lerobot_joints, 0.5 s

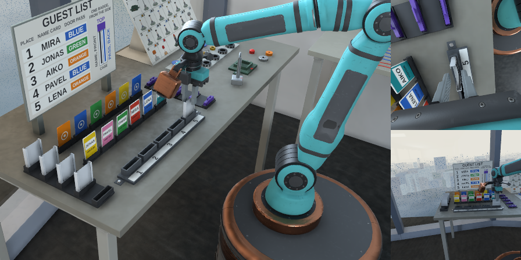R joints -16 -18 127 0 72 -70, 439 106 866, 0 0 -100, -100 9 0, 24. Camera -102 1331 1666, 32 -76 -57, -91 -42 6
{"j1.pos": -15.6, "j2.pos": -18.4, "j3.pos": 126.5, "j4.pos": 0.1, "j5.pos": 71.8, "j6.pos": -69.5, "grip.pos": 22}

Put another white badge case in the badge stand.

{"j1.pos": -25.1, "j2.pos": -14.4, "j3.pos": 120.1, "j4.pos": 0.1, "j5.pos": 74.3, "j6.pos": -60.0, "grip.pos": 22}
